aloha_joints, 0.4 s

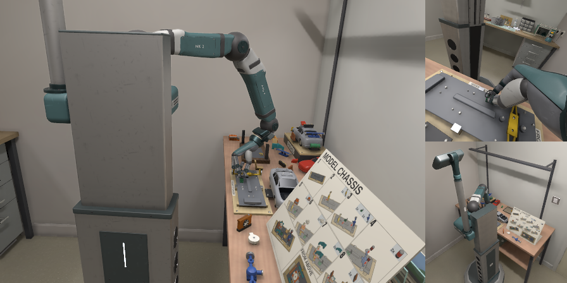R joints 56 81 73 70 -139, 244 -336 55, -45 -3 -89, -4 100 -2, 0, tips 15 38 125, 16 54 126, 7 44 74. Torso joints 835. Base. Camera -805 -270 539, 95 5 -32, 6 -100 3
[0.982, 1.406, 1.277, 1.222, -2.434, 0.00, 0.015, 0.038, 0.125, 0.016, 0.054, 0.126, 0.007, 0.044, 0.074, 0.835, 0.000, 0.000, 0.000]

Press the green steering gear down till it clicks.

[0.984, 1.407, 1.273, 1.224, -2.436, 0.01, 0.020, 0.073, 0.105, 0.024, 0.018, 0.104, 0.007, 0.044, 0.071, 0.835, 0.000, 0.000, 0.000]
